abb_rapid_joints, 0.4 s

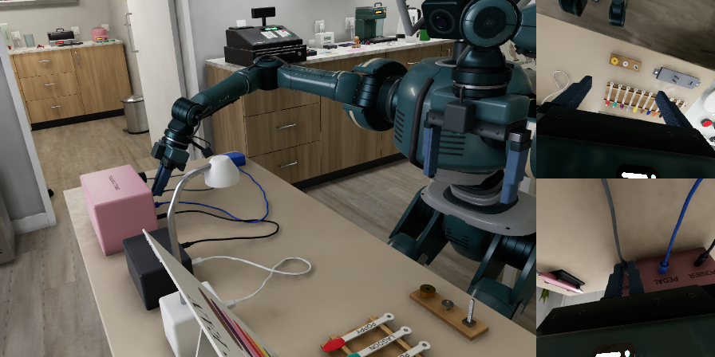R joints 111 64 -119 86 -94 53 -152, 585 -428 49, 50 -3 -87, 6 100 0, 11. L joints 148 56 -117 116 -53 98 -125, 340 241 232, 0 0 -100, 0 100 0, 110. Torso joints 257. Base. Camera 859 565 484, -48 -79 -39, -84 54 -6
T_ROB_R: MoveAbsJ [110.8,64.2,-119.3,86.4,-94.1,52.9,-152.1], vmax, fine, tool0;
T_ROB_R: g_MoveTo 10.6;
T_ROB_L: MoveAbsJ [147.6,55.7,-116.6,116.1,-53.0,97.7,-124.5], vmax, fine, tool0;
T_ROB_L: g_MoveTo 110.0;
Set_torso [257.2];
Set_base [0.0,0.0,0.0];

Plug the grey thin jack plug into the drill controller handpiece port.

T_ROB_R: MoveAbsJ [110.3,63.3,-119.0,85.0,-93.5,52.7,-152.7], vmax, fine, tool0;
T_ROB_R: g_MoveTo 0.3;
Set_base [0.1,0.0,0.0];
